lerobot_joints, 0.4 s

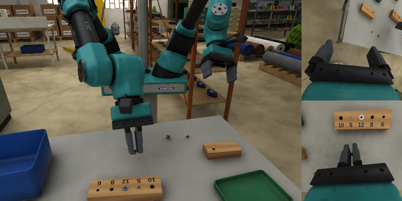R joints -9 58 68 144 -28 20, 817 -35 54, 52 10 -85, 19 -98 0, 9. L joints -2 18 123 67 -14 121, 547 257 136, 69 -5 -73, 22 -94 27, 94. Camera 1216 -15 369, -90 4 -43, 5 100 -1
{"right_j1.pos": -8.7, "right_j2.pos": 57.6, "right_j3.pos": 68.5, "right_j4.pos": 144.4, "right_j5.pos": -28.3, "right_j6.pos": 20.0, "right_grip.pos": 9, "left_j1.pos": -1.9, "left_j2.pos": 18.3, "left_j3.pos": 123.2, "left_j4.pos": 67.1, "left_j5.pos": -14.0, "left_j6.pos": 121.0, "left_grip.pos": 100}

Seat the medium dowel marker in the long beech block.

{"right_j1.pos": -5.6, "right_j2.pos": 66.6, "right_j3.pos": 45.6, "right_j4.pos": 151.6, "right_j5.pos": -39.3, "right_j6.pos": 12.9, "right_grip.pos": 0, "left_j1.pos": -1.9, "left_j2.pos": 18.3, "left_j3.pos": 123.1, "left_j4.pos": 67.2, "left_j5.pos": -13.9, "left_j6.pos": 121.0, "left_grip.pos": 100}
